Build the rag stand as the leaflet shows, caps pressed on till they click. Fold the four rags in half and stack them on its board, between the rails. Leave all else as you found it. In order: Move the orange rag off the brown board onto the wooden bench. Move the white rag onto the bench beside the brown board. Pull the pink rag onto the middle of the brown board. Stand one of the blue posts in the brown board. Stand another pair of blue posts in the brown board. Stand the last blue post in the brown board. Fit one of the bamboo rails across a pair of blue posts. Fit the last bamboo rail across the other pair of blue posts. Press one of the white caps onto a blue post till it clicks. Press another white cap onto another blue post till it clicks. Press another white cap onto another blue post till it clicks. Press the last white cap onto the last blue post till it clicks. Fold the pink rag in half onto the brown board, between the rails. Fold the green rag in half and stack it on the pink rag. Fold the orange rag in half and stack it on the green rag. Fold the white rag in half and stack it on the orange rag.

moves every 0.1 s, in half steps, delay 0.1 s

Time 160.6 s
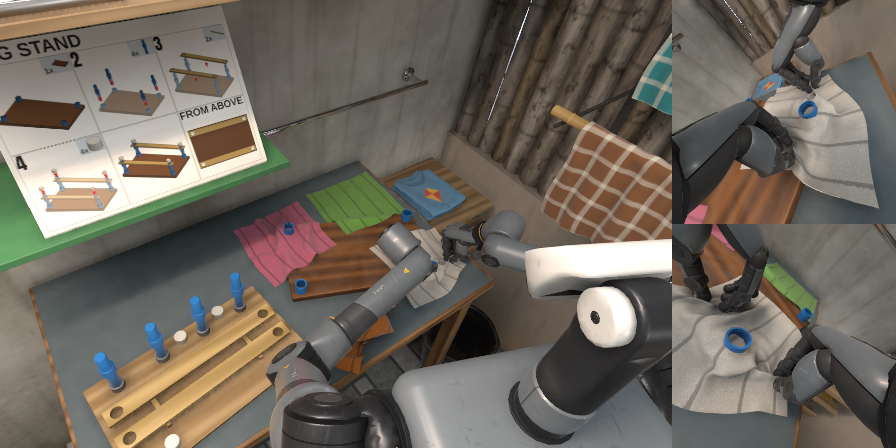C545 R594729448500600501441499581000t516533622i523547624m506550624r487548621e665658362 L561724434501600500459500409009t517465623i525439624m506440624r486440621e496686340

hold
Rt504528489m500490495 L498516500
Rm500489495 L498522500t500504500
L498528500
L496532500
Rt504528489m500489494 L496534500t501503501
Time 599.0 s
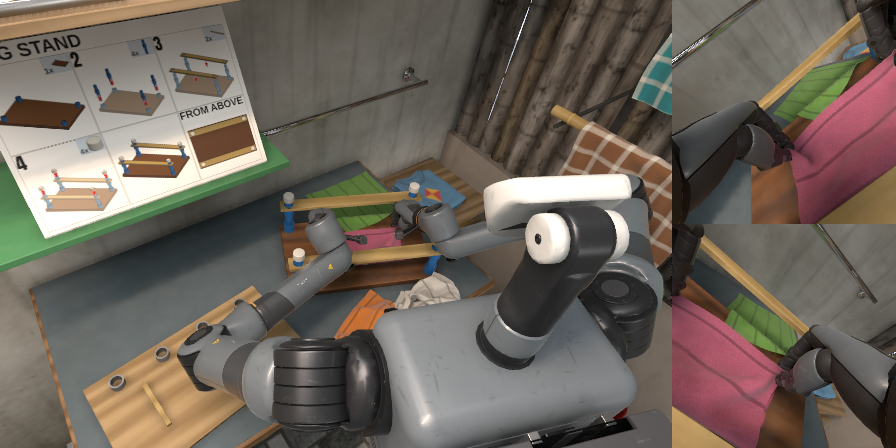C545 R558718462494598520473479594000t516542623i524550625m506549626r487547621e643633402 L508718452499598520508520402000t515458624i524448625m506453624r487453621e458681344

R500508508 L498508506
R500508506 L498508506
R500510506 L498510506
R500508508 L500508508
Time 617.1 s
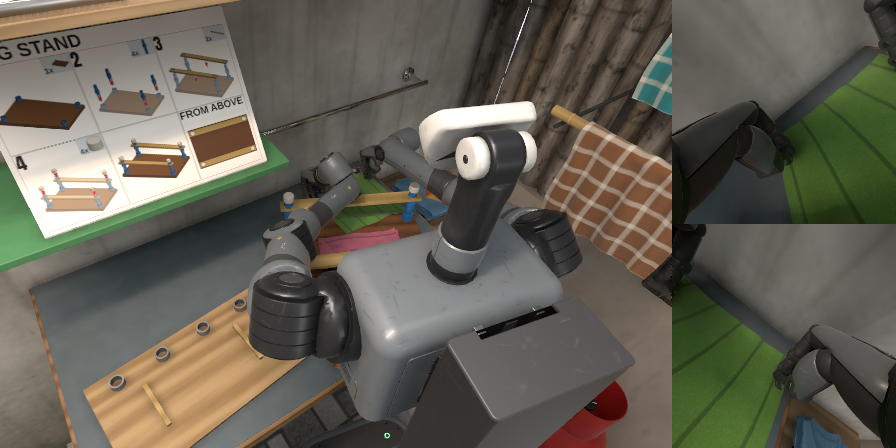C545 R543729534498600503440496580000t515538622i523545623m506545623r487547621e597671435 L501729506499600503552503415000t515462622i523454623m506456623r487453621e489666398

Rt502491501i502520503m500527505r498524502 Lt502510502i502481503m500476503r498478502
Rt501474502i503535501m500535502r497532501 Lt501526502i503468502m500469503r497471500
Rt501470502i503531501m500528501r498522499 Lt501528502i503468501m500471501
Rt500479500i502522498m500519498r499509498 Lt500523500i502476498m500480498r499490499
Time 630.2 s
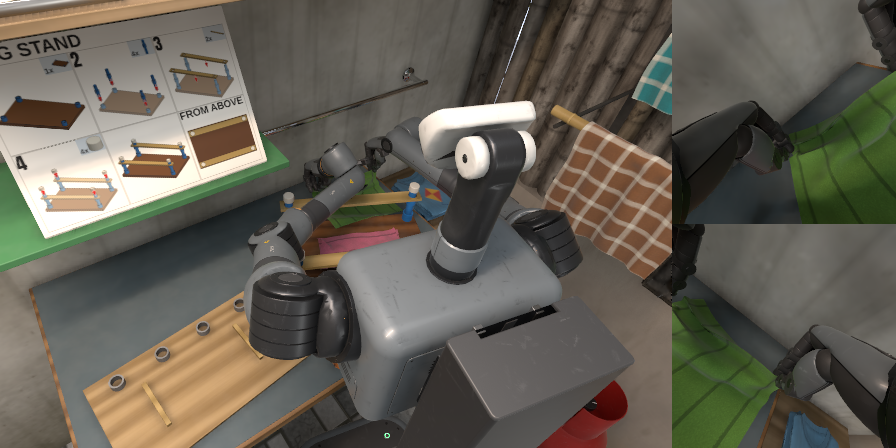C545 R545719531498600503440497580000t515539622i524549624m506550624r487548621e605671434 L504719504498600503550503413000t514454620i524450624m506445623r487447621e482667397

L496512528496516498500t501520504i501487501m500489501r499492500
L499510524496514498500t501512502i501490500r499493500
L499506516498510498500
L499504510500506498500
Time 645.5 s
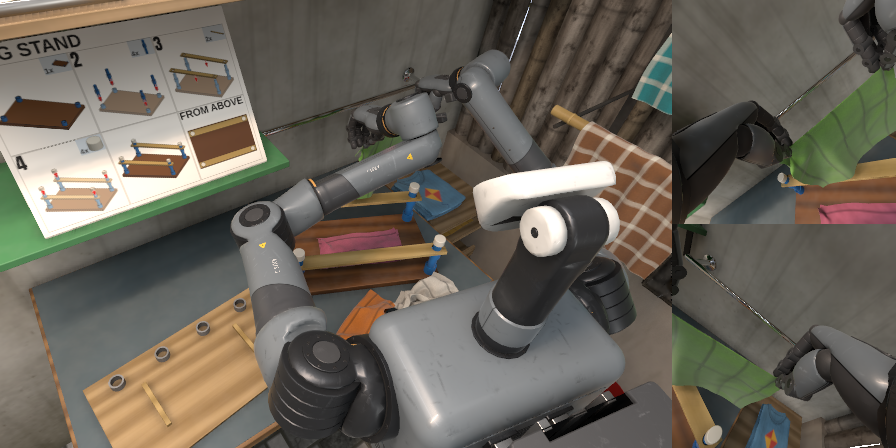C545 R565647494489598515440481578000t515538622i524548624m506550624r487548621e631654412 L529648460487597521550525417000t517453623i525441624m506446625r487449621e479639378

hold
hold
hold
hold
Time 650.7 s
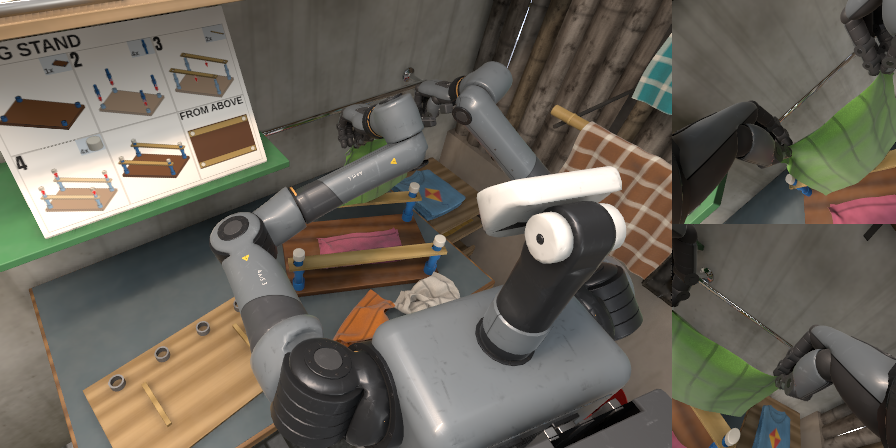C545 R560644483486596523450474582000t515538622i524548624m506549624r487548621e634658407 L522644457489596524542526413000t517453623i525441624m506446625r487449621e471639372

R484498461502512500500 L473494488502514500500
R486502461502512500500 L473498486502514502500
R489506459502512500500 L473500486502514502500
R495510460500512500500 L473504486502516500500
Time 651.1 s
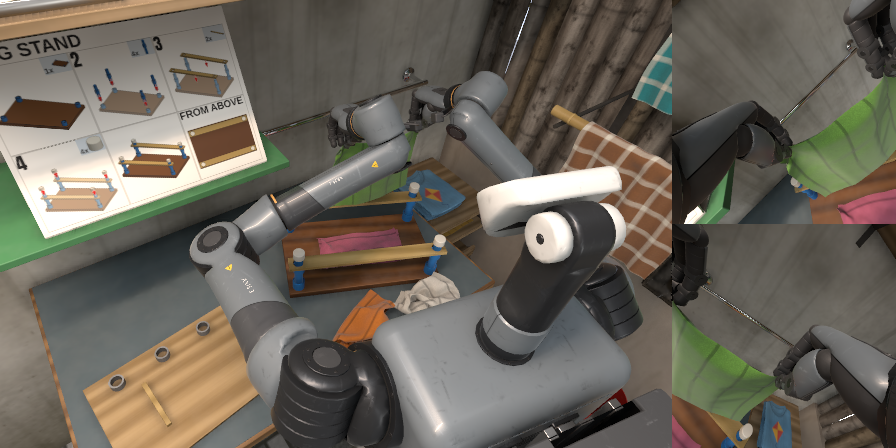C545 R557643475488596526457472586000t515538622i524549624m506549624r487548621e635660406 L516643455490596526533527410000t517453623i525441624m506445625r487449621e464641367

R498512462500514500500 L475508486502518500500
R500514462502514500500 L481514487502520500500e462512466
R502514462502512500500 L485518487502520500500
R504514466502510500500m500492496 L491518489502518500500
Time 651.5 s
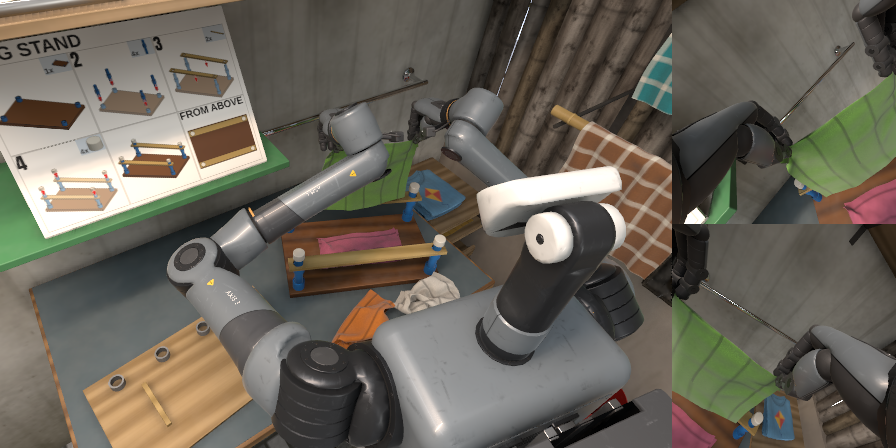C545 R556646466490595528466470589000t515539622i524549624m506549624r487548621e636663404 L511645452494596529520529406000t517453622i525441624m506445625r487449621e456644361

R506514472500510500500 L497516492502516500500t504475487
R505510480500508500500 L500512494502512500500
R503506486 L500508498502508500500
R502504492500502500500 L500504500500506500500
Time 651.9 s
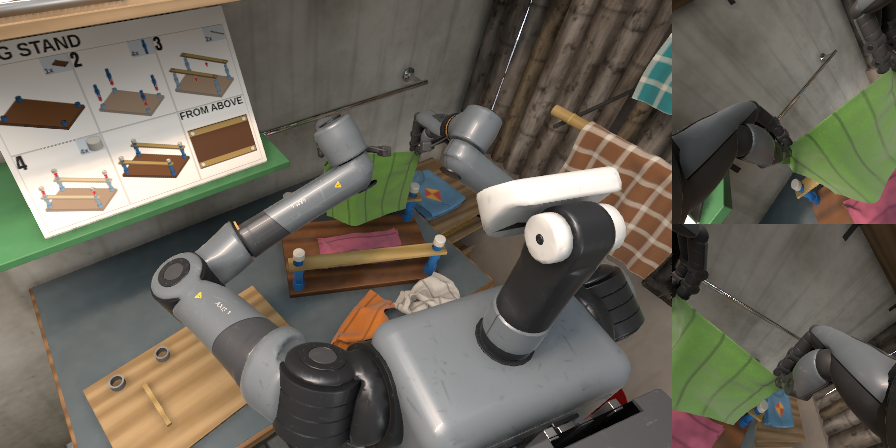C545 R557649460491595530473469591000t515539622i524549624m506549624r487548621e637666402 L510649450497595531508531405000t517453622i525441624m506445625r487449621e451648355

hold
hold
hold
hold
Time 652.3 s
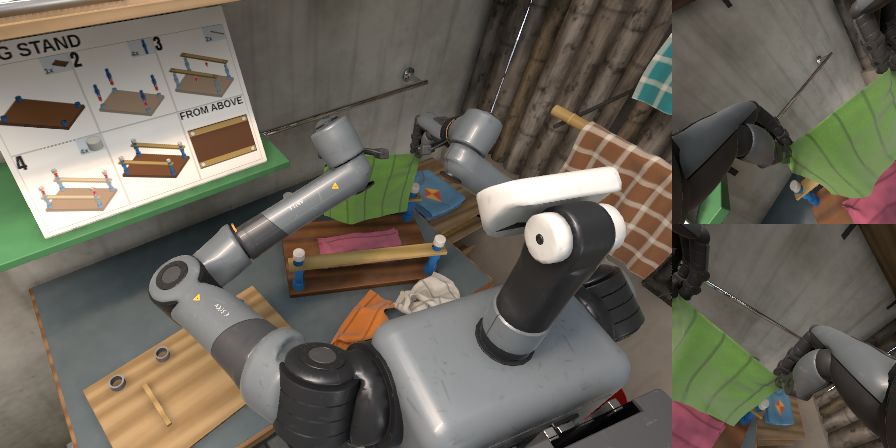C545 R558649459491595530474469591000t515539622i524549624m506549624r487548621e637666402 L510649450498595531506531405000t517453622i525441624m506445625r487449621e451648355

hold
hold
hold
hold
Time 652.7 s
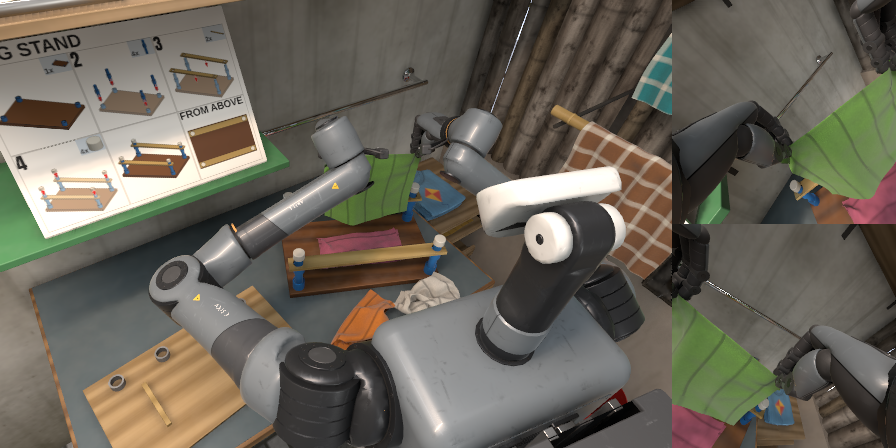C545 R558649459491595530474469591000t515539622i524549624m506549624r487548621e637666402 L510649450498595531506531405000t517453622i525441624m506445625r487449621e451648355

hold
hold
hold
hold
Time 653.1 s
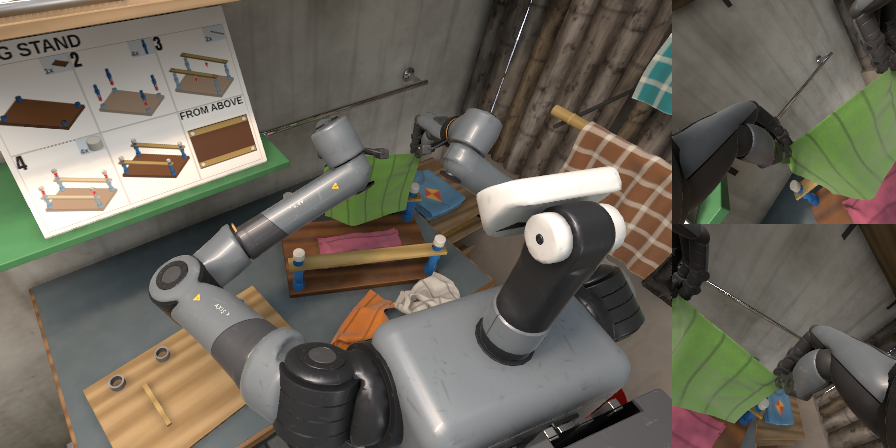C545 R558649459491595530474469591000t515539622i524549624m506549624r487548621e637666402 L510649450498595531506531405000t517453622i525441624m506445625r487449621e451648355

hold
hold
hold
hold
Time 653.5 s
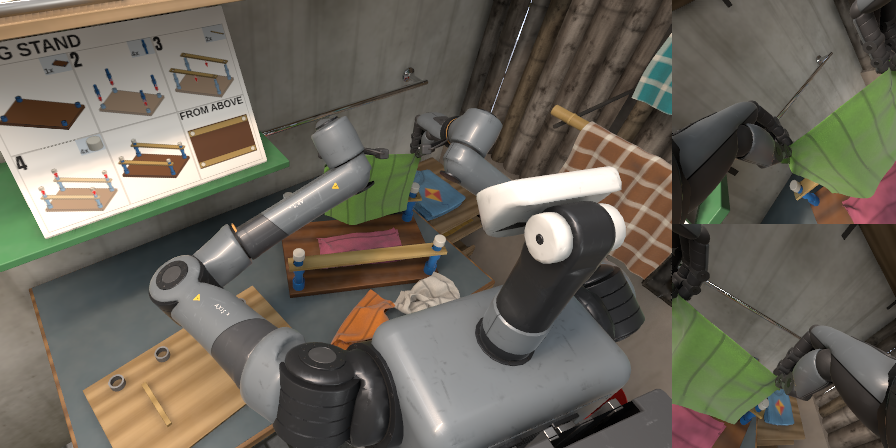C545 R558649459491595530474469591000t515539622i524549624m506549624r487548621e637666402 L510649450498595531506531405000t517453622i525441624m506445625r487449621e451648355

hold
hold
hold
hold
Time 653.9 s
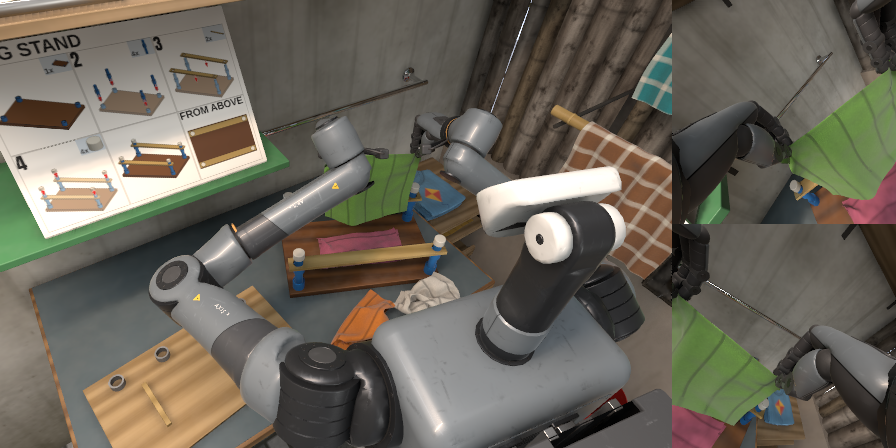C545 R558649459491595530474469591000t515539622i524549624m506549624r487548621e637666402 L510649450498595531506531405000t517453622i525441624m506445625r487449621e451648355

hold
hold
R500506500 L498506500
R498514500 L498514500
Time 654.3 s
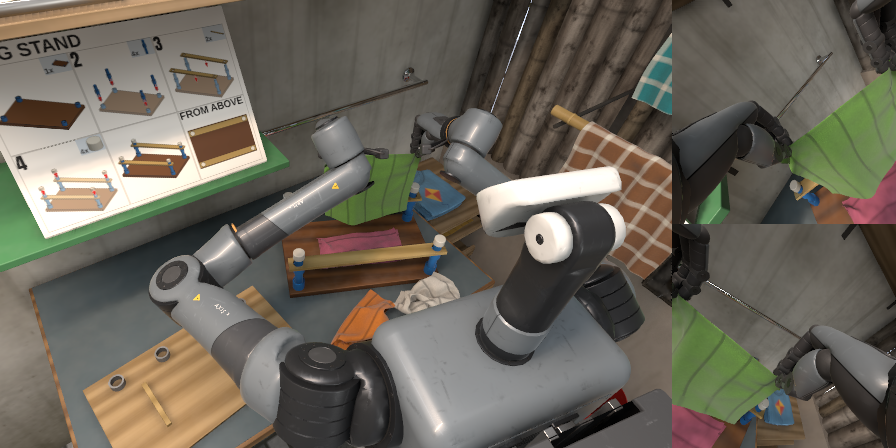C545 R558649459491595530474469591000t515539622i524549624m506549624r487548621e637666402 L510649450498595531506531405000t517453622i525441624m506445625r487449621e451648355

R498524500 L498524500
R500530502 L498530500
R500532502 L500532502
R500532502 L500532502
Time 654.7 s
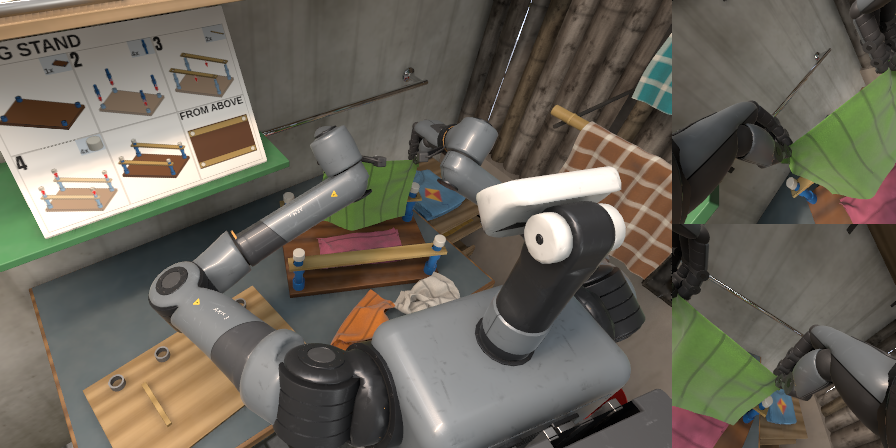C545 R557655460491595530474469591000t515539622i524549624m506549624r487548621e638668400 L509655450498595531506531405000t517453622i525441624m506445625r487449621e451650354

R498532504 L498532504
R498532506 L498532506
R497530512 L495530512500498500500
R497526518 L495526518
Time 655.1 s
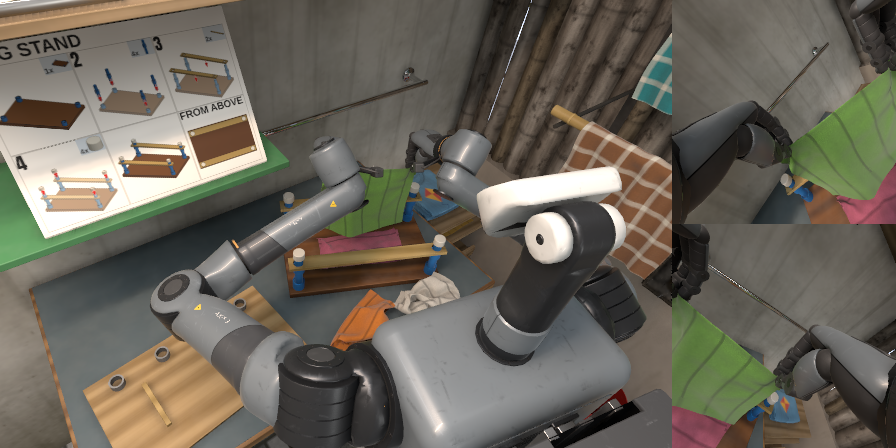C545 R557662461492595530474469591000t515539622i524549624m506549624r487548621e640671397 L509662451498595530506531405000t517453622i525441624m506445625r487449621e451654352

R497524522 L495522522
R497522524 L495520524
R496520526e498496504 L495518524
R494518526 L495518524e504500504
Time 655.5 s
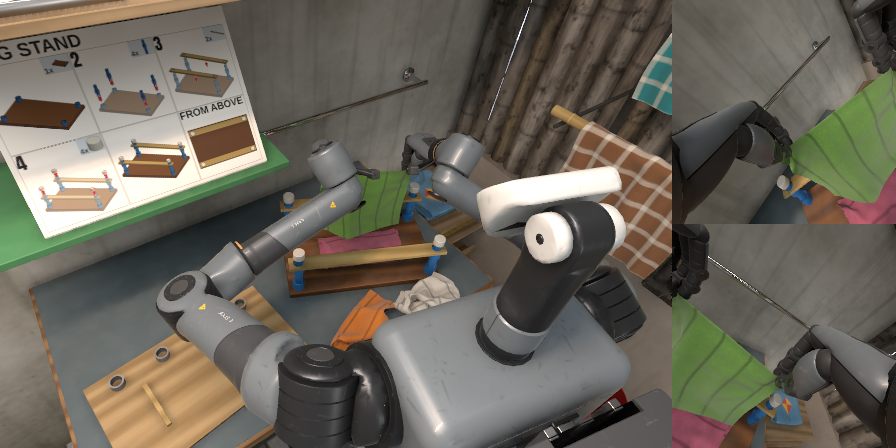C545 R556667466492595530474469591000t515539622i524549624m506549624r487548621e639672396 L508667457497595530507530405000t517453622i525441624m506445625r487449621e453656353

R497518524 L495520524e504500504
R497520522 L495520524e506502504
R497524516 L497524516
R500528508 L500528508
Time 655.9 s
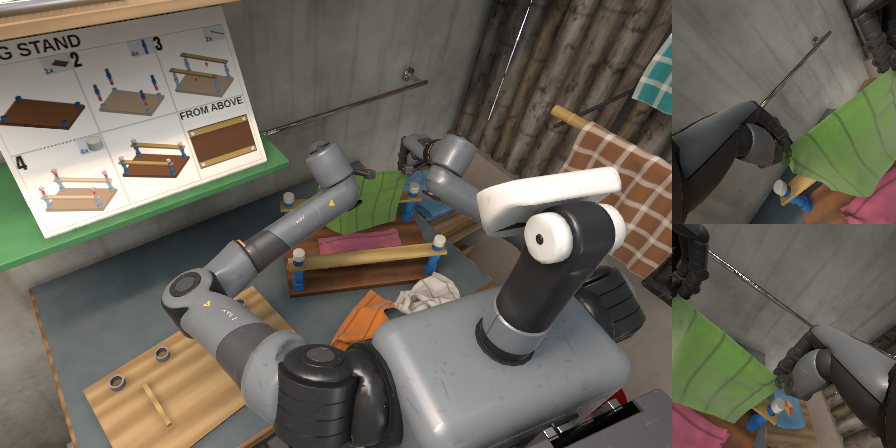C545 R555672471491595530474469591000t515539622i524549624m506549624r487548621e638673396 L507672462497595530507530405000t517453622i525441624m506445625r487449621e454656355

R502528494 L500528494
R503526482 L503524482
R503520476 L504522474
R506516474 L504518472
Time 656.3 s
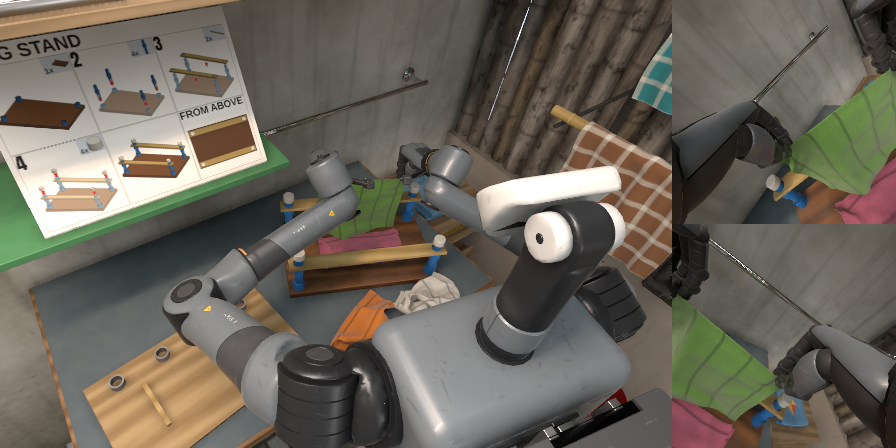C545 R555677469491595530474469591000t515539622i524549624m506549624r487548621e640675394 L507677460497595530507531405000t517453622i525441624m506445625r487449621e454659353

R506516472 L506518472
R506518472 L506518474
R506520474 L504520474500500500500
R505522476 L503520476
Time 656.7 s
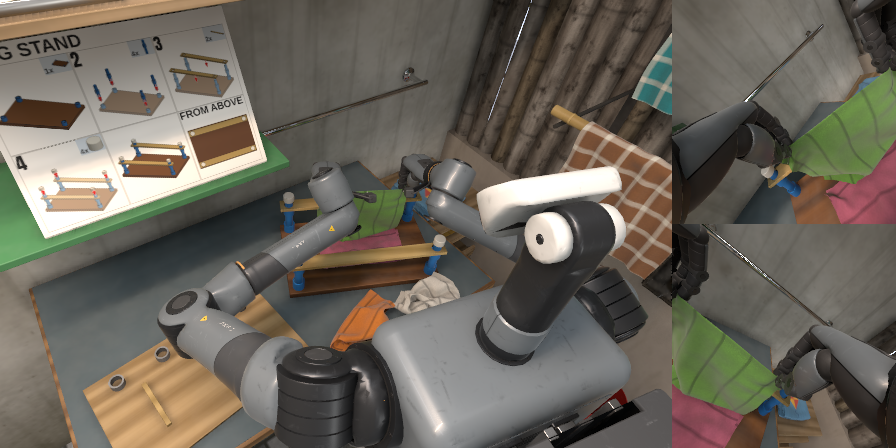C545 R556681463491595530474469591000t515539622i524549624m506549624r487548621e642677390 L509681454497595531507531405000t517453622i525441624m506445625r487449621e453662349

R505524478 L503524476
R503522478 L503524478
R503524478 L505524478
R505524478 L505522478
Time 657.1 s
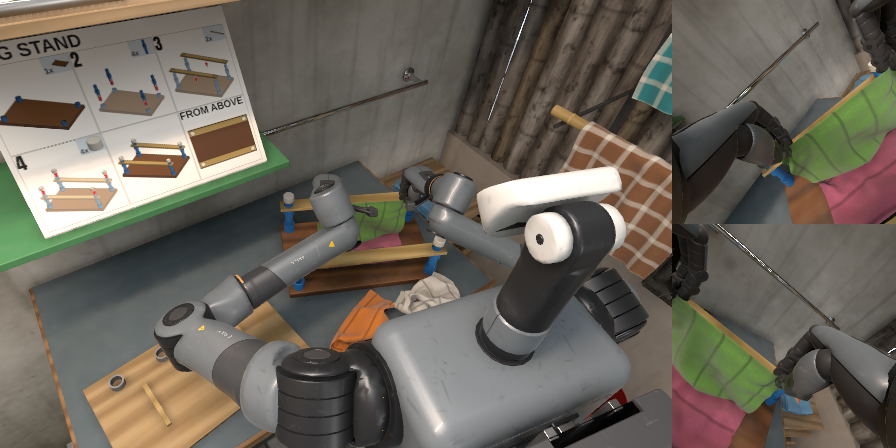C545 R557686458491595530474469591000t515539622i524549624m506549624r487548621e645679386 L510686449497595531507531405000t517453622i525441624m506445625r487449621e452665345

R505524478 L503524478e493508484
R503524478e513502485 L503524478e493506484
R503524478500502498500 L503524478
R505524478 L503524478
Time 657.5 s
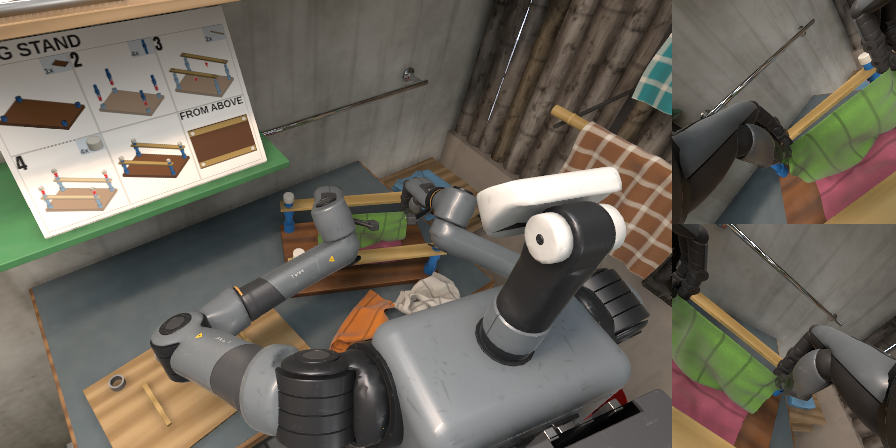C545 R558691454491595530474469591000t515539622i524549624m506549624r487548621e647681381 L510691444497595531507531405000t517453622i525441624m506445625r487449621e451667342

R505524478 L503524478
R505524478 L503524478
R505522480 L503522480
R503518484t505527488 L503518482
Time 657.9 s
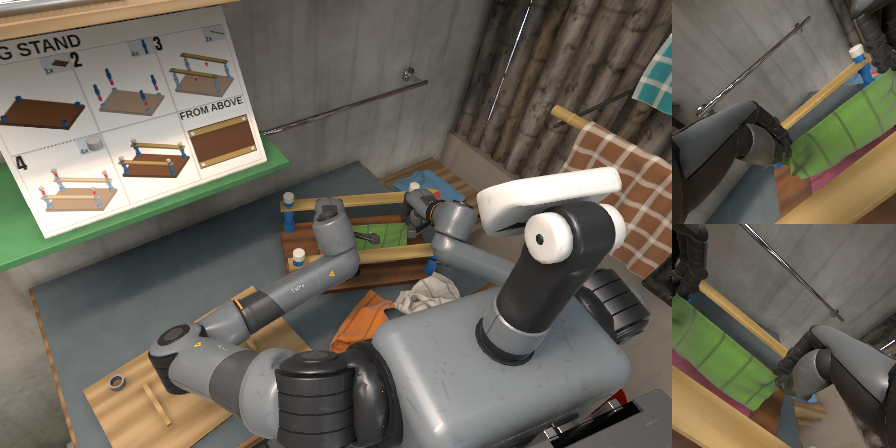C545 R559696449492595530474469592000t515539622i524549624m506549624r487548621e649682377 L511697440497595531507531405000t517453622i525441624m506445625r487449621e450670338

R503514488 L503514488
R500510492 L500510492
R500506494 L500504496
L500502498
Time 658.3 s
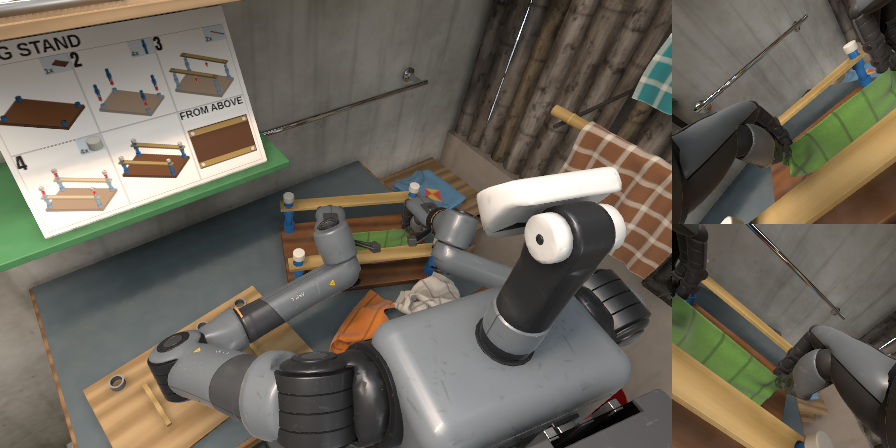C545 R560699446492595530474469592000t515539622i524549624m506549624r487548621e650683374 L512699437497595531507531405000t517453622i525441624m506445625r487449621e450672336

hold
hold
hold
hold
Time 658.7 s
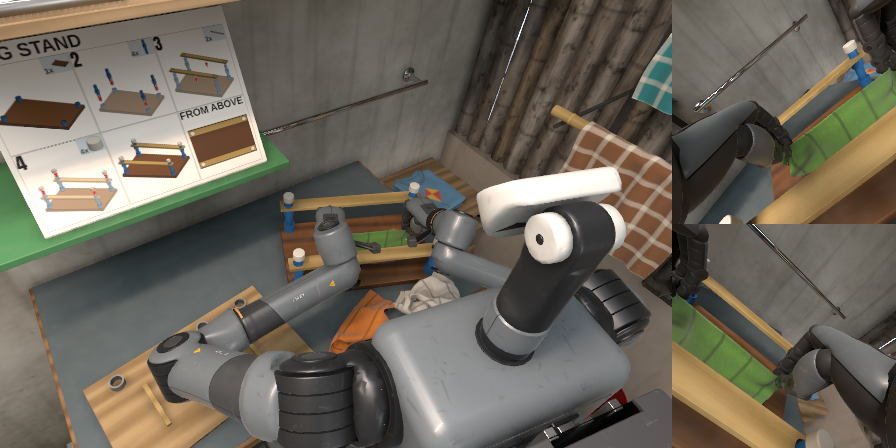C545 R560699446492595530474469592000t515539622i524549624m506549624r487548621e650683374 L512699437497595531507531405000t517453622i525441624m506445625r487449621e450672335

hold
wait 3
R500494506498500500500 L500492504
R499486512 L497486510498500500500
R497478518496500500500 L497478518496500500500
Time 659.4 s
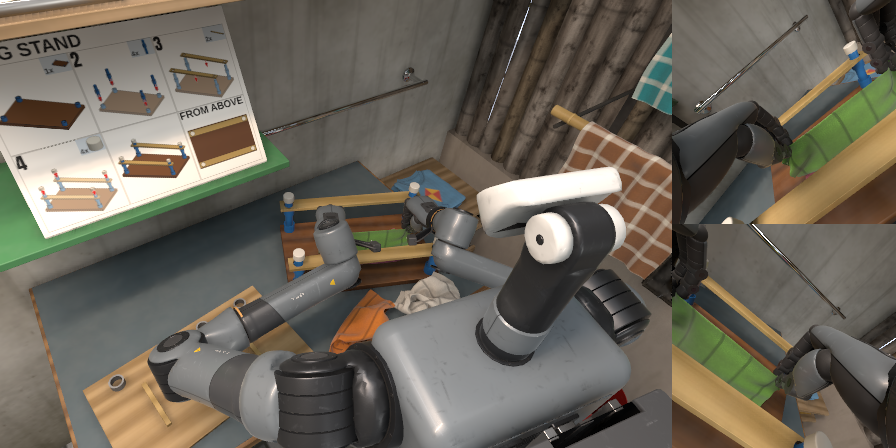C545 R560698447492595529474470592000t515539622i524549624m506549624r487548621e650683375 L512698438498595531507531405000t517453622i525441624m506445625r487449621e450672336

R497472522496500500500 L495472522494498500500
R497470524496500500500 L495470524
R497470524496500498500 L497468524496500500500
R497468522496502498500 L495468524494500500500e500474526
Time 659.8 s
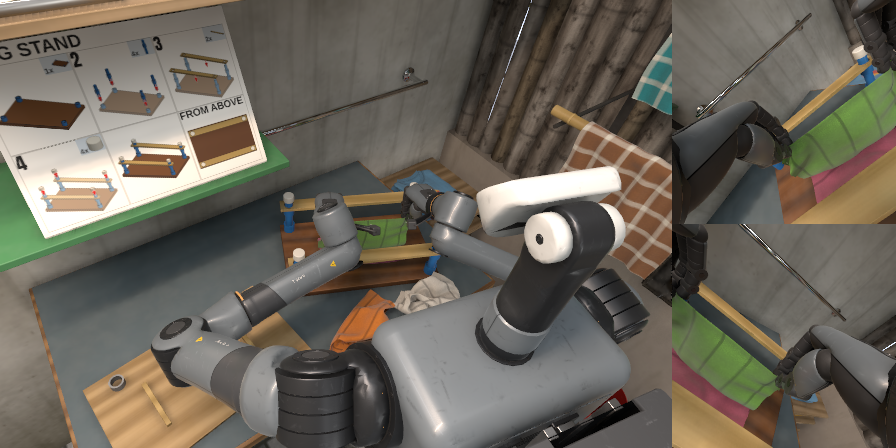C545 R559693452492596526474473593000t515539622i524549624m506549624r487548621e648682380 L511693442498596527508528404000t517453622i525441624m506445625r487449621e451669340

R495468522494502500500 L495468524494498498500e502474526
R495470524494500500500 L495470524
R497470524496500498500 L495470522496498500500
R497468524496502498500 L495468522494498500500
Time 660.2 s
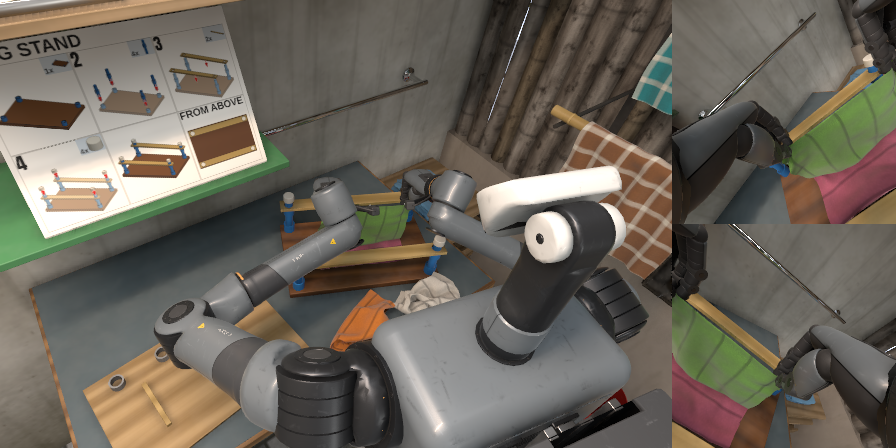C545 R558686457494597522474477594000t515539622i524549624m506549624r487548621e644679386 L510686447498597524509524403000t517453622i525441624m506445625r487449621e452664346

R497470522494502500500 L497468524494498500500
R497468522494500500500 L497468524494498500500
R497468522494502498500 L495468522494498500500
R495468522492502498500e482476533 L495468522492496500500
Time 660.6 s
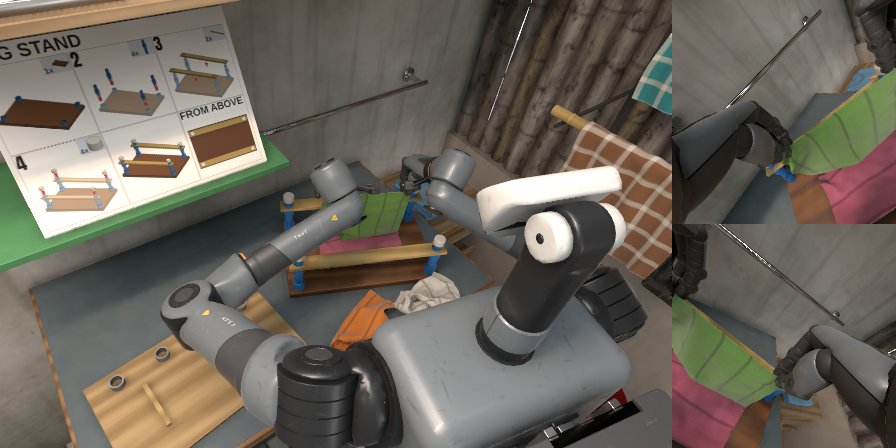C545 R557679462495598518475481595000t515539622i524549624m506549624r487548621e640676392 L509679452499598519511519402000t517453622i525441624m506445625r487449621e454660352

R495468522490502497500 L495468522490496499500
R497468522490502497500 L497468522492496500500
R497468524490504499500 L497468524492496500500
R496472526492502498500 L494472526492496500500
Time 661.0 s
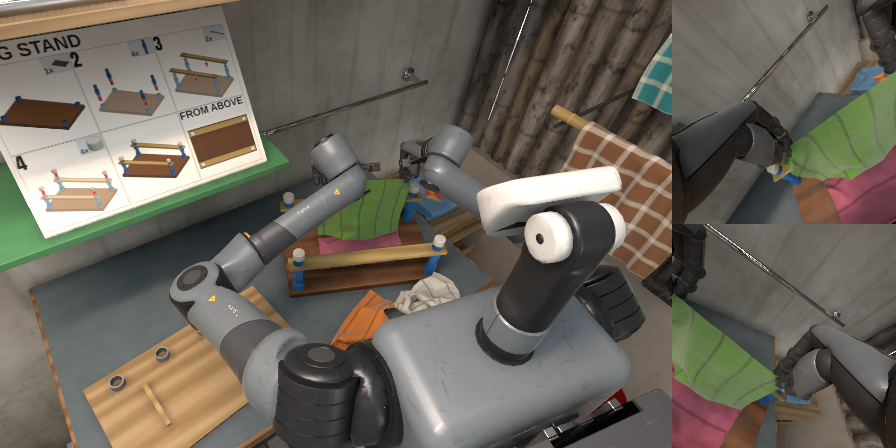C545 R556673466497599511476488596000t515539622i524549625m506549624r487548621e635671399 L508673457499599512514512402000t517453622i525441624m506445625r487449621e457655358

R494478530492502498500 L492476530492498498500
R494486530 L494484530494498498500
R494492528496500500500 L494490528496498500500
R497496520 L495496522
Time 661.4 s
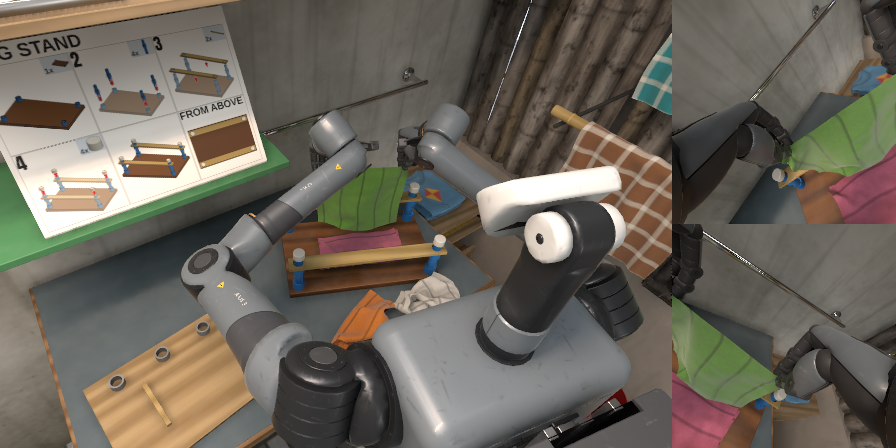C545 R555669472498600506478494597000t515539622i524549625m506549624r487548621e629667405 L507668463500600506515506401000t517453622i525441624m506445625r487449621e461650363

R499496514498500500500 L495496514498500500500
R500498506 L500498506
R500498502 L500498502
hold
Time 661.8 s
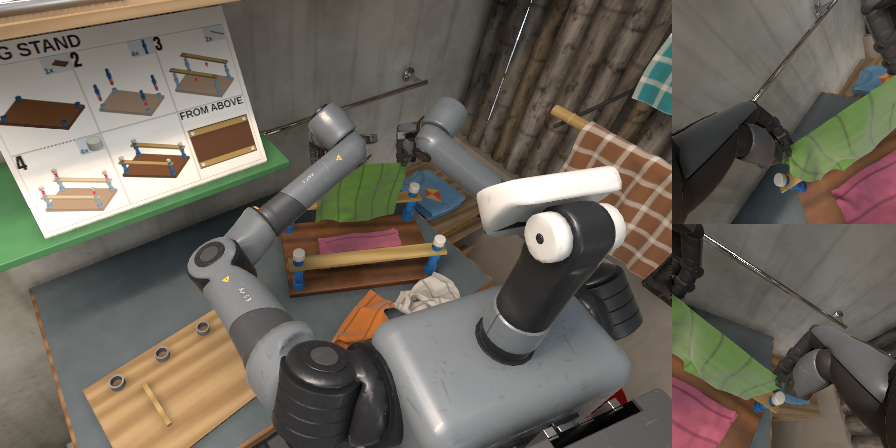C545 R554668475498600504478495597000t515539622i524549625m506549624r487548621e627665406 L507668466500600505515505401000t517453622i525441624m506445625r487449621e463648365

hold
hold
hold
hold
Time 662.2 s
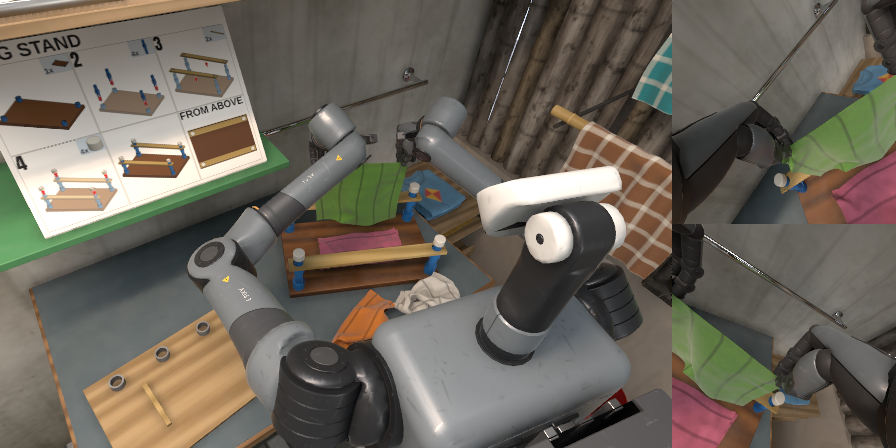C545 R554668475498600505478495597000t515539622i524549625m506549624r487548621e627665406 L506668466500600505515505401000t517453622i525441624m506445625r487449621e463648365

hold
hold
hold
hold
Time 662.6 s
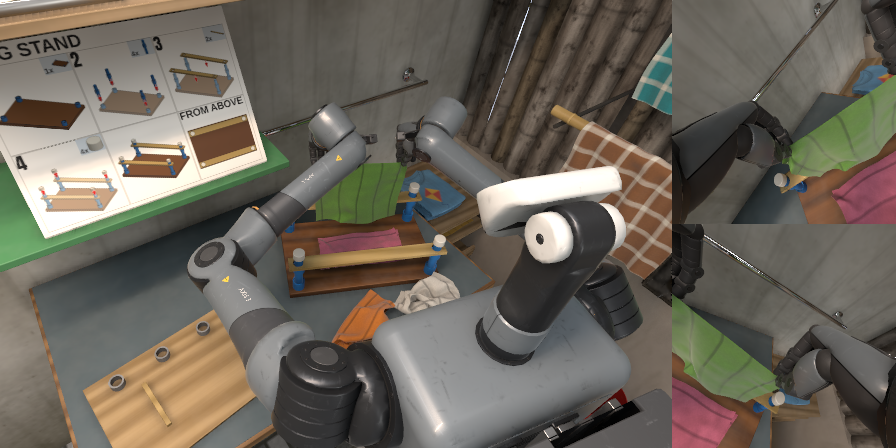C545 R554668475498600505478495597000t515539622i524549625m506549624r487548621e627665406 L506668466500600505515505401000t517453622i525441624m506445625r487449621e463648365

hold
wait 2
R500506500 L500506500
R500514500 L500514500
R500522498 L500522500500500502500e496504496
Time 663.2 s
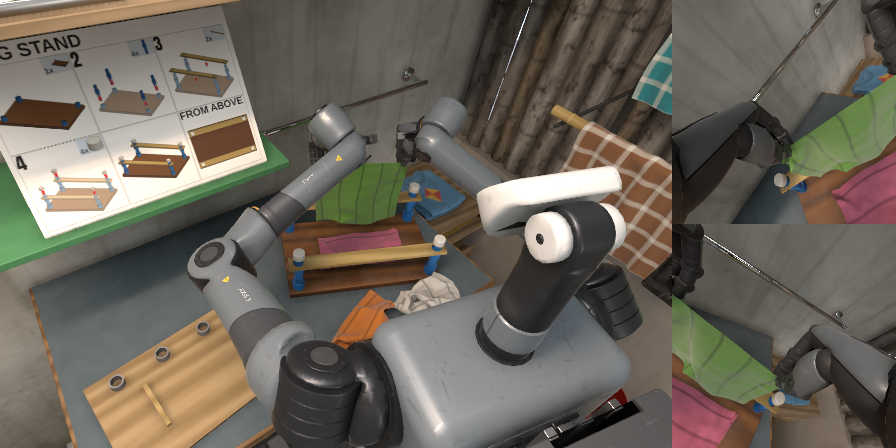C545 R554668475498600505478495597000t515539622i524549625m506549624r487548621e627666406 L506668466500600505515505401000t517453622i525441624m506445625r487449621e463648365

R500526498502500498500 L500526498
R500528496 L498526496
R500526494 L500528494
R503524486502500500500 L501524486502500500500
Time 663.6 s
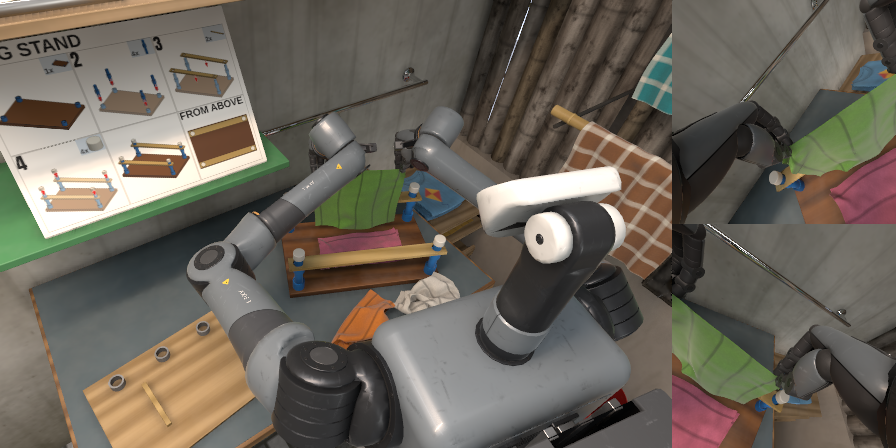C545 R554674475499600506477494597000t515539622i524549625m506549624r487548621e629669404 L506674465499600505515505401000t517453622i525441624m506445625r487449621e462651364

R505520480504500500500 L503520478504502500500
R506512474504500502500 L504512474506502500500
R506506470504500500500 L506508470
R506504470504498500500 L506506470504500500500
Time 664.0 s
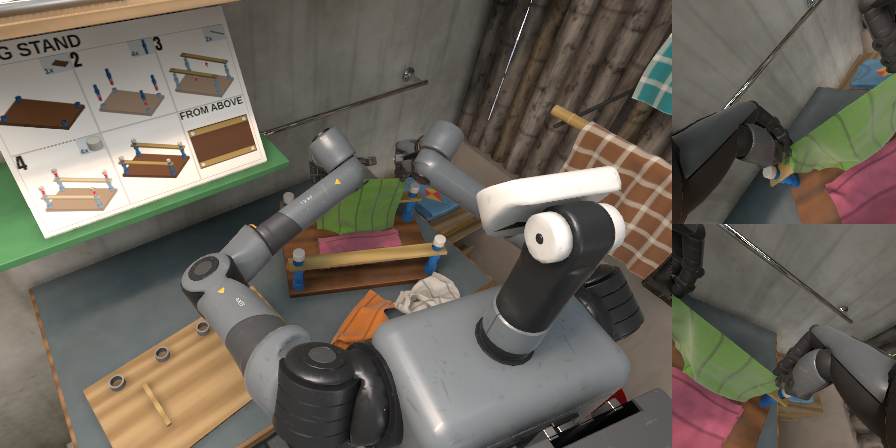C545 R555678471498600508477492597000t515539622i524549625m506549624r487548621e632671401 L507678462499600508515508401000t517453622i525441624m506445625r487449621e460654361

R508506470504498500500 L504504470504500502500
R506506472504498500500 L504506470504502502500
R506508472504498500500 L506506472504502500500
R506510472504500502500 L504510472504502500500
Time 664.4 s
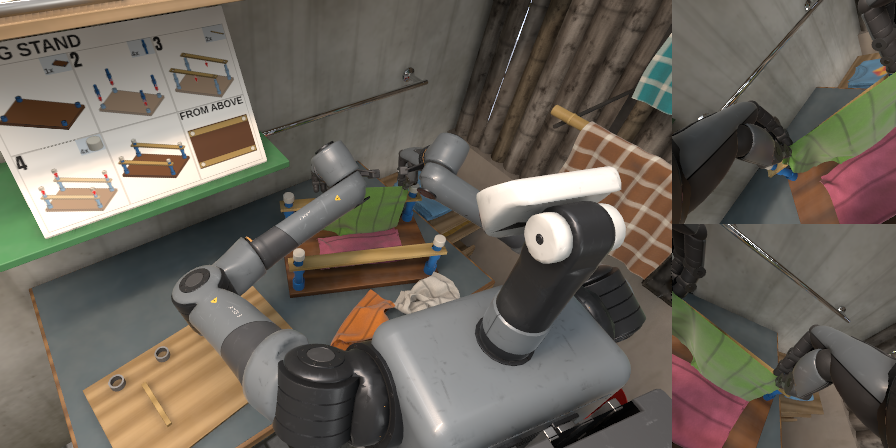C545 R556679465498599511476489596000t515539622i524549625m506549624r487548621e635674397 L508679455498599511514512402000t517453622i525441624m506445625r487449621e457657357

R506512472504500502500 L504514472504502500500
R506516474506498500500 L506518474504504500500e485512477
R505518476506498500500 L503516476506504500500e485510477
R505518476506498500500 L503518476506502500500e485510477
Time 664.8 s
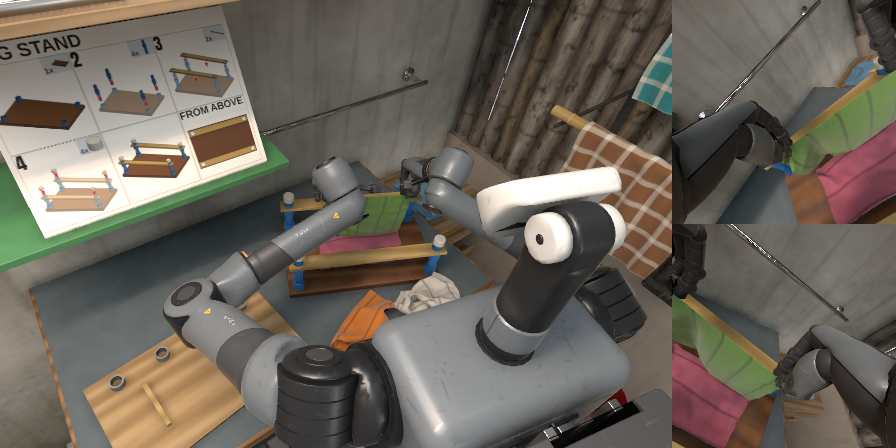C545 R557682459496599515475485596000t515539622i524549625m506549624r487548621e639676393 L509682450498599515512515402000t517453622i525441624m506445625r487449621e454660352

R505518476506498500500 L503520476506502500500e487512477
R505520478 L503522478504502500500e491516477
R505524482504500502500 L503522480504502500500
R503526484506500502500 L503524482504502500500
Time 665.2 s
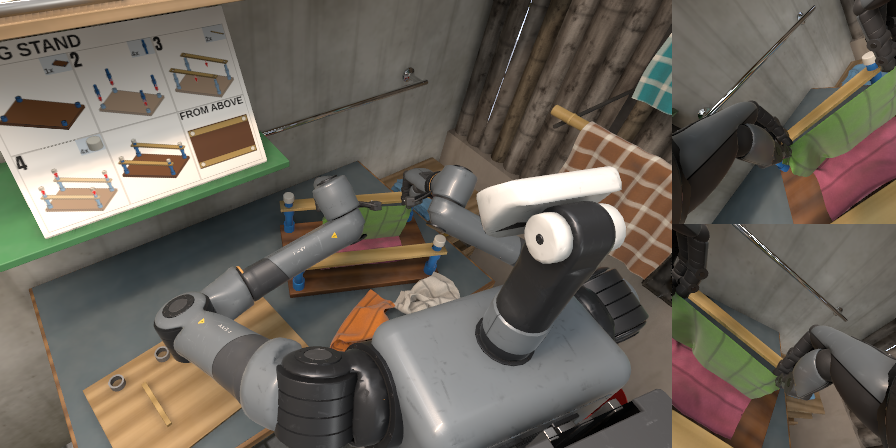C545 R558686454496598519474481595000t515539622i524549625m506549624r487548621e643679388 L510686445498598519510519402000t517453622i525441624m506445625r487449621e451663347

R503526484e519504479 L501526484504502500500
R503526484504498500500 L501526486504500500500
R503526486504498500500 L503526486504500500500
R505526486504500500500 L503526484506502500500
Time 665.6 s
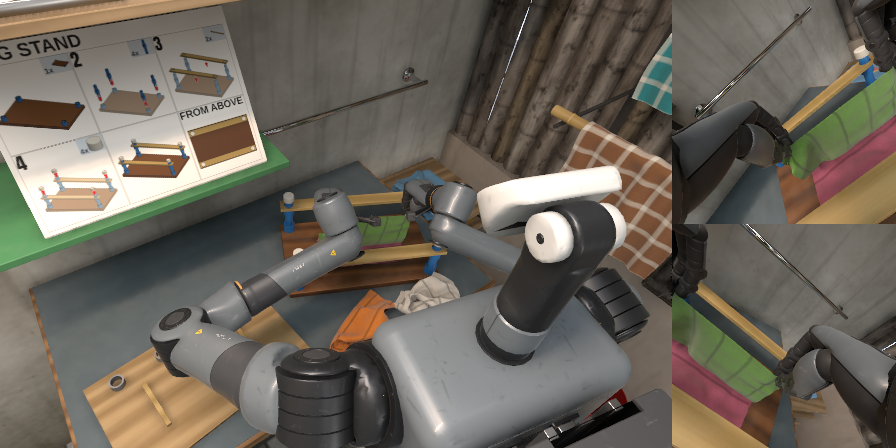C545 R559692451494597522474477594000t515539622i524549625m506549624r487548621e647680383 L511692441498597523509523403000t517453622i525441624m506445625r487449621e451666343

R505526486504500502500 L501526484
R503524486504498502500 L501522486504500500500
R503518488504498500500 L501518488504500500500
R503514490 L501516490
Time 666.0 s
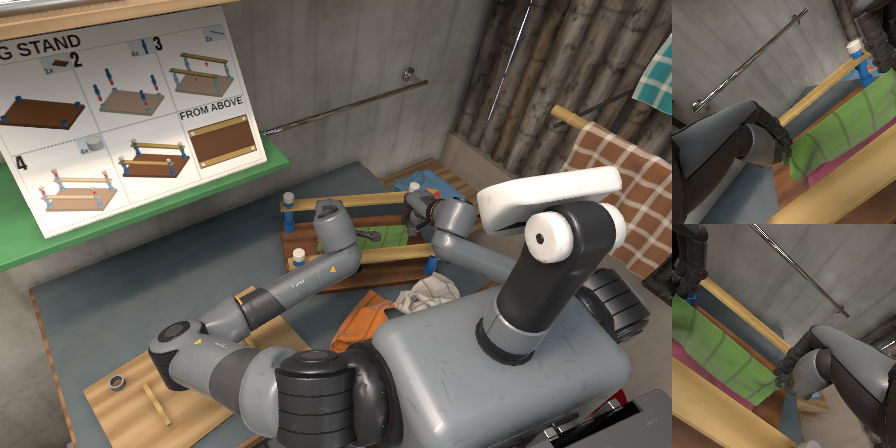C545 R559697448493597525474474593000t515539622i524549624m506549624r487548621e649682378 L512697438498597526508526404000t517453622i525441624m506445625r487449621e450670339

R502510494502500500500 L500512494502500500500
R500506498
R500502500
hold
